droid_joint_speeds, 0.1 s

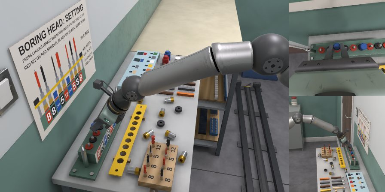R joints -9 53 -7 66 4 22 4, 841 60 926, 65 0 -76, 0 -100 0, 23. Torso joints 481. Base. Camera 524 651 1515, 19 -79 -59, -97 -22 -2

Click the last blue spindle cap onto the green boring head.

[0.00, 0.01, 0.01, 0.03, 0.00, -0.05, 0.00, 1.00, 0.000, 0.000, 0.000, 0.00]
